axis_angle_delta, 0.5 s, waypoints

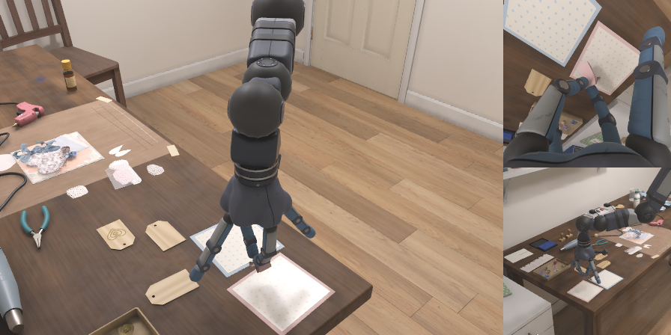R 310 276 74, 0 -1 -100, 22 98 -1, 0, tips 0 -8 148, 100 0 141, 0 8 147, -100 0 141. Base. Camera 660 682 595, -54 -63 -56, -76 65 0

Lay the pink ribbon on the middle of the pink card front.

position: -1.5 3.9 -3.4; rotation: 0.99 0.13 0.07 0.2; thumb: 0.0 1.5 -0.9; index: 0.1 0.0 -0.1; middle: 0.0 -2.1 -1.3; ring: -0.1 0.0 -0.1
base: 0.0 0.0 0.0
